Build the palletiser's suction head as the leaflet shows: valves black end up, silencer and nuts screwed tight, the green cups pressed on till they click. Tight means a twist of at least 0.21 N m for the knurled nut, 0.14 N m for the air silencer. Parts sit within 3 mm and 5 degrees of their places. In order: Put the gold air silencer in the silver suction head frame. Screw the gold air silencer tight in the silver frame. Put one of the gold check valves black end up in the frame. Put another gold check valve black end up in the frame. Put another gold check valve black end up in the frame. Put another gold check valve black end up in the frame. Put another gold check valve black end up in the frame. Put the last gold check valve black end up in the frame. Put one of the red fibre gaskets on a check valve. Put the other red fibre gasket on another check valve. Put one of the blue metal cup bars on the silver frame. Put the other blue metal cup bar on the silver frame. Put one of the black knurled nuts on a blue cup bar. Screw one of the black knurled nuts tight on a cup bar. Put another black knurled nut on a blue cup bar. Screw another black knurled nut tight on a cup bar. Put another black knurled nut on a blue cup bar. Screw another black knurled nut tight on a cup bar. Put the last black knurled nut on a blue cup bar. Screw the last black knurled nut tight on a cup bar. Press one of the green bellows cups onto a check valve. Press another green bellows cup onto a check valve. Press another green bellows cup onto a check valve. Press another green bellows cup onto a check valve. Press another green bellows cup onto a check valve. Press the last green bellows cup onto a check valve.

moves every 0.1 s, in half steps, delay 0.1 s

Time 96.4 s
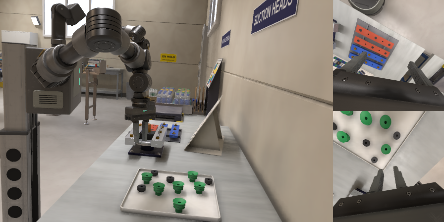C510 R479574501503600496427500432027e449483454 L458533707500600500483500599110e396454714

R482488415506500506500
R487492441e452516460
R492494465501500502500
R497496484
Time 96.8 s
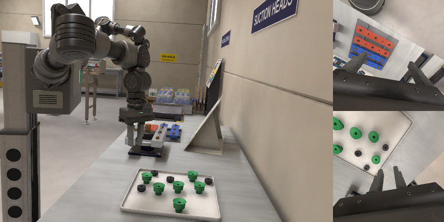C510 R476573487500600500427500432027e438488443 L458532707500600500483500599110e396454715

hold
hold
hold
hold
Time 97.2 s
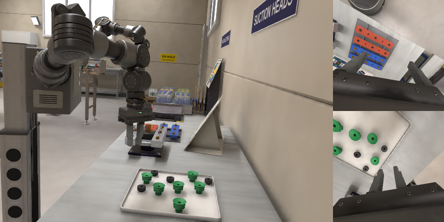C510 R476572486500600500427500432027e437488443 L458533707500600500483500599110e396454715

L498498505
L493498515501496497500
L487496528501492497500
L476492540502490495500e464500513
L468492554502488493500e448500516
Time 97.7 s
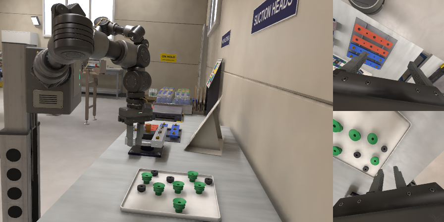C510 R476572486500600500427500432027e437488443 L456532711501600501480500598110e392454716

L457494564501484491500e438504522
L449498571501482491500e431512527
L442504576501480491500e425520529
L436512578499478492500e420528531
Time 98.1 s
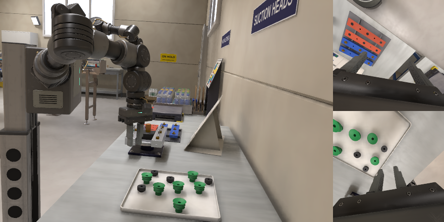C510 R476572486500600500427500432027e437488443 L447531724508600502469500595110e377457722

L431522575499478492500e417536534
L429534568497480491500e417546534
L429548557493482492500e421556534
L436560546492484494500e429566534
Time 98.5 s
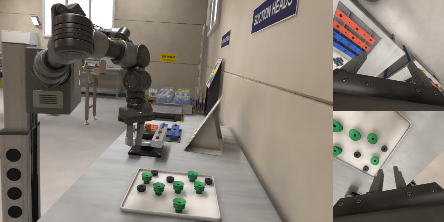C510 R476572486500600500427500432027e437488443 L433537739514599501455505589110e360466729

L446570534490486495500e439572532
L456578520490490495500e449580531
L468582505488494496500e461580527
L479584495489498498500e475582526
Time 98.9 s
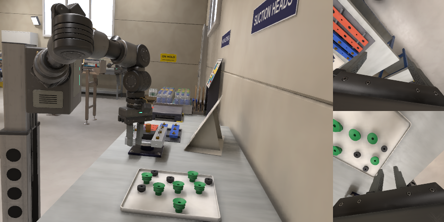C510 R476572487500600500427500432027e437488443 L422551745519598495448514584110e349482735

L492582484489502498500e487582524
L504576475491506499500e499578522
L511568471491508499500e509572518
L516560469491508499500e516566515
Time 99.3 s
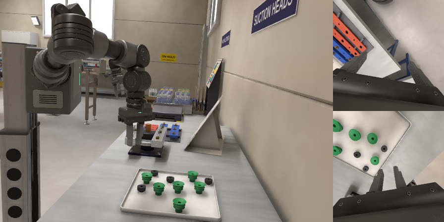C510 R476572487500600500427500432027e437488443 L421568741520597487450522584110e348499739

L520552467494510500500e522554513
L520544467496510499500e520542510
L520534472497510499500e520536508
L519524476497508499500e519530506
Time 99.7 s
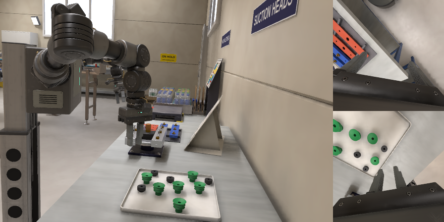C510 R476572487500600500427500432027e437488443 L425579735520596481456526586110e352508742

R500500500 L517518481499506498500e518522504
L510514486500504500500
L506506492500504500500
hold
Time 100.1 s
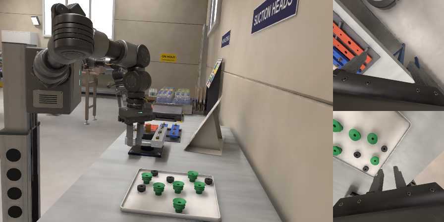C510 R476572487500600500427500432027e438488443 L428582731519596479460527588110e355512742

hold
hold
L500500500
L504502494
L510504486497504499500
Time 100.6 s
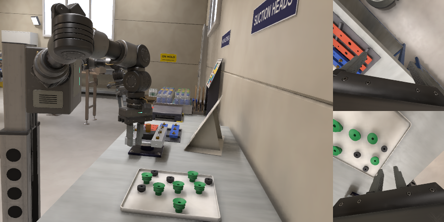C510 R476572487500600500427500432027e438488443 L428582731519596479461527588110e355512742

L515506478495506498500
L521510469493508498500
L526512461490512497500
L531510455490516497500
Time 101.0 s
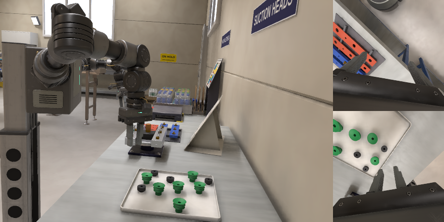C510 R476572487500600500427500432027e438488443 L433584725519595474467532589110e359515743

L536508447490518497500
Re501500502 L540504439490520497500e549518502
L543502436490522497500e553510500
L547494430492526496500e563502499
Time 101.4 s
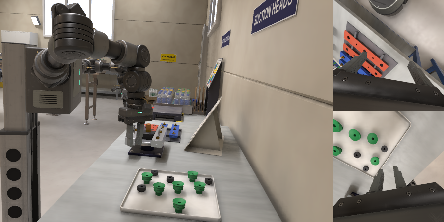C510 R476572487500600500427500432027e438488443 L441585713517592465480538590110e369519743

L547490430495528498500e571496496
L544486433499528496500e571488496
L542480438501530497500e573478491
L537474442504530499500e574464486
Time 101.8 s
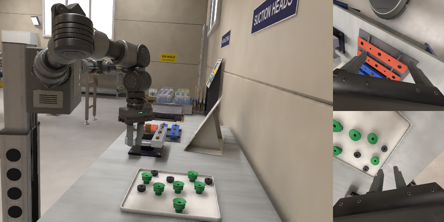C510 R477572487500600500427500432027e438488443 L450583700511591460499540592110e384516742

L532470453508530499500e569456486
L528466460510528499500e565446479
L523462470513526500500e558438477
L519458483516524498500e548428474
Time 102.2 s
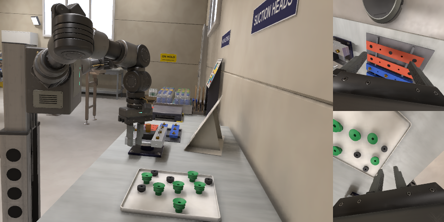C510 R477572487500600500427500432027e438488443 L456576691504594466518533592110e397506738

L514458493519520500500e541422471
L511456502521518499500e532422470
L510454509522514501500e525420468
L505454515522512501500e516420467
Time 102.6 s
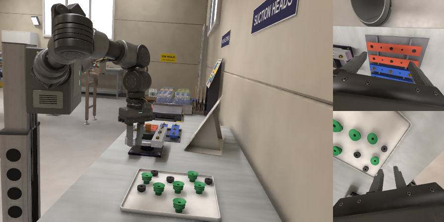C510 R476572487500600500427500432027e438488443 L459567691500598479531520593110e404490732

L503456520521508499500e508426468
L500458523519506500500e500432470
L500460523517504500500e497442473
L497464522515502499500e496452476
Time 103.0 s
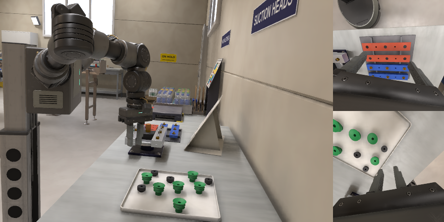C510 R476572487500600500427500432027e438488443 L459558696500600493535507593110e405476726

L498470518513500500500e493460481
L497476516508500499500e495470485
L498484511506500500500e496480489
hold
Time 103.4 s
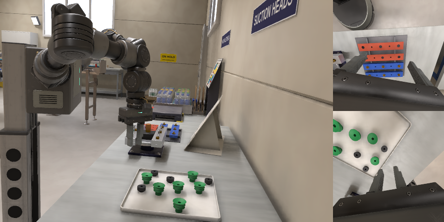C510 R476572487500600500427500432027e438488443 L459553699500600499535501593110e403469723

hold
L500500500
hold
hold
L502506493500518500460
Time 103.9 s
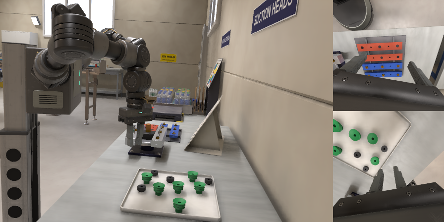C510 R476572487500600500427500432027e437488443 L459553699500600500535500594110e403469723

L505516485500536500460
L509550478500556500460
L511584473500570500470e543546506
L511608471500580500500e553572511
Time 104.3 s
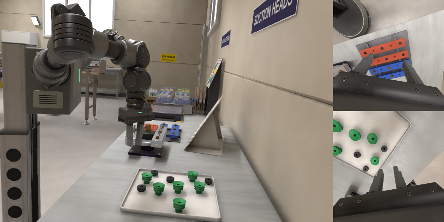C510 R476572486500600500427500432027e437488443 L460562695500600500567500575063e409473723

L513616470500584500500e558582507
L512618468500584500500e556586503
L512612468499582498500e551586499
L509598471499572498500e540578499
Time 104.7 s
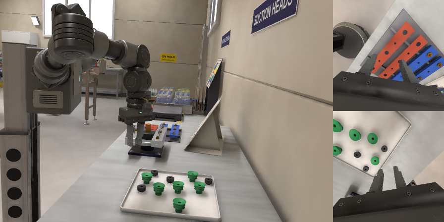C510 R477572487500600500427500432027e437488443 L463586688499600500597501524062e421490723

L507578478499558498500
L505554485499538498500
L503532490499522498500
L501514496500510500500
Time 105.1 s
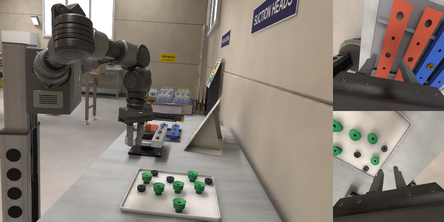C510 R477572487500600500427500432027e437488443 L464599685500600500600500493062e426499722

L500504500500504500500
hold
hold
hold
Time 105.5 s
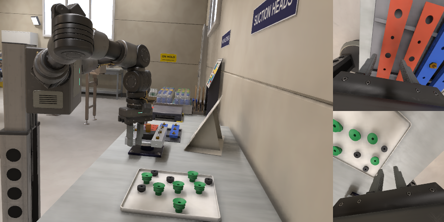C510 R476572487500600500427500432027e437488443 L464599685500600500600500491062e426500722

L499508498
L499520496
L499532496e505530502
L497538499e505540502
L498532501e504534501
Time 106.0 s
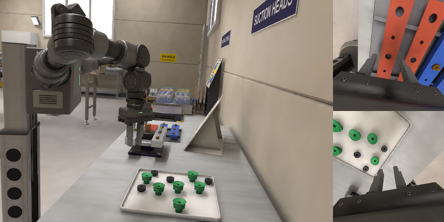C510 R476572486500600500427500432027e437488443 L464604684500600500600500492062e427505722

L498522501
hold
L500502500
hold
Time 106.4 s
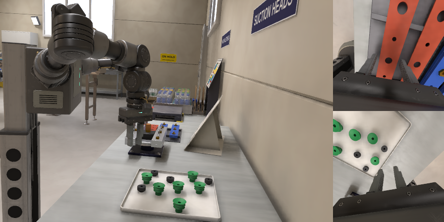C510 R476572487500600500427500432027e437488443 L464608684500600500600500491062e428507722

L500500500500500500460
L500500500500500500460
L500500500500500500460
L500500500500500500490
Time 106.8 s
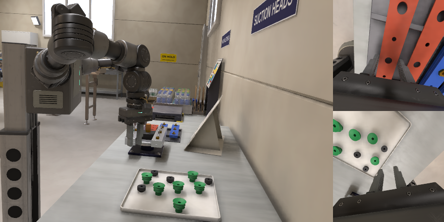C510 R476572487500600500427500432027e437488443 L464608684500600500600500491048e428507722

L499490498500500500490
L500470494500500500490
L501446478
L500426453
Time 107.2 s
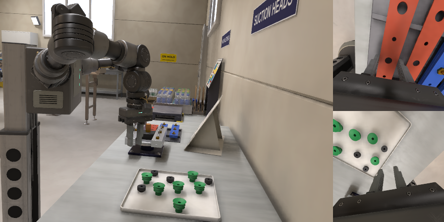C510 R477572487500600500427500432027e438488443 L464604684500600500600500492048e427504722

L500416430
L502416416
L503426408e542446440
L502440399500500500500e547448430
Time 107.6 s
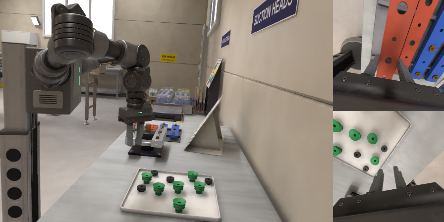C510 R476572487500600500427500432027e438488443 L465587669500600500600500492048e434493713

L502454393e551460422
L503466389e551470418
L502476387e552478407
L503486382
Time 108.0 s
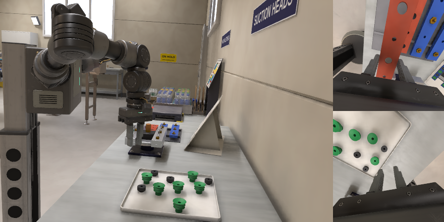C510 R476572487500600500427500432027e438488443 L465578647500600501600500492048e445486696

L503494382
L503498382
L503498384
L503498382e529496392
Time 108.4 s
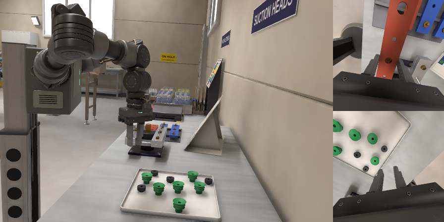C510 R477572487500600500427500432027e438488443 L466577623500600501600500492048e455486675

L502498387
L503498395
L500500417
L499506449
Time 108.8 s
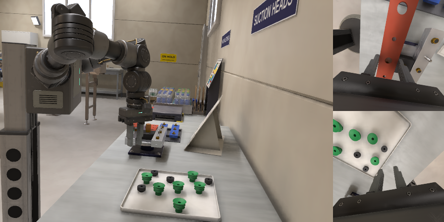C510 R476572486500600500427500432027e438488443 L467577600500600501600500492048e458486655

L500510477
hold
hold
hold
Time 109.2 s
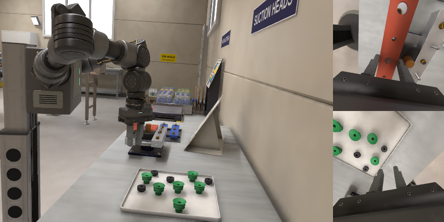C510 R477572487500600500427500432027e438488443 L467578595500600500600500492048e459487652

hold
L498506501
L498514501
L498520501
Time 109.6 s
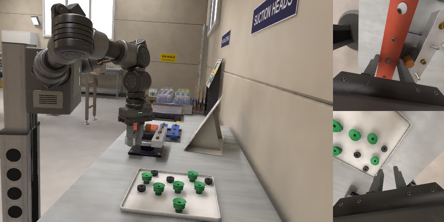C510 R476572486500600500427500432027e437488443 L467579595500600500600500492048e459488651

L500522500
L500524500
L500526500
L498524501
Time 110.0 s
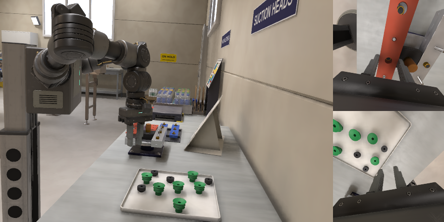C510 R476572486500600500427500432027e437488443 L467584595500600500600500492048e460492651

L498520501
hold
L500504500
L500500500
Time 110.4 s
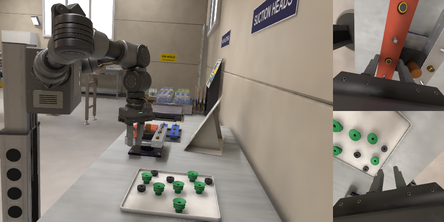C510 R476572487500600500427500432027e437488443 L467587595500600500600500492048e461494651

hold
hold
L500500500500500500514
hold
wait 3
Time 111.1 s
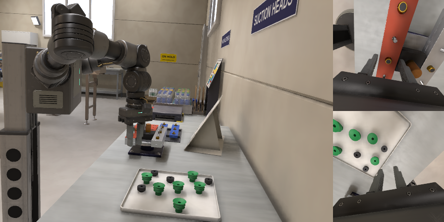C510 R476572487500600500427500432027e438488443 L467587595500600500600500492062e461494651

hold
L499490503
L499474504e492472503
L503456516e489460517
L506442536
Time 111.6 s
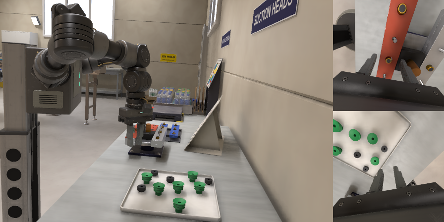C510 R477572487500600500427500432027e438488443 L467584596500600500600500492062e460490652

L512454564
L517488589
L520518605500500500493
L521532613
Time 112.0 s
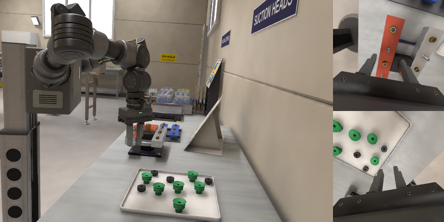C510 R476572486500600500427500432027e437488443 L470578610500600500600500492062e457487668

L520532616e479518595
L521532618e473518592
L520532616e470520589
L523534617e467524586
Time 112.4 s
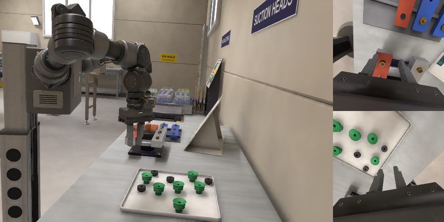C510 R476572487500600500427500432027e437488443 L474585634500600500600500491055e451491688

L523534617e464522579
L523532617
L523532617
L522532615
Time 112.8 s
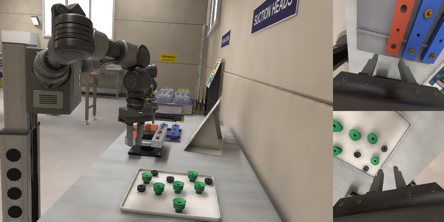C510 R477572487500600500427500432027e437488443 L478592658500600500600500491055e443496703

L519530608
L516526594
L514520574e481506524
L509512548e489502512
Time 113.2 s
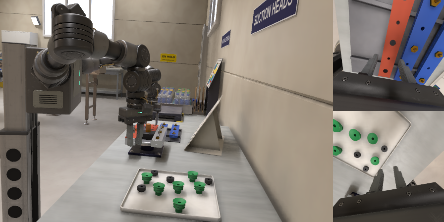C510 R476572487500600500427500432027e437488443 L482598679500600500600500492055e437500712

L504506524
L501504510
hold
hold
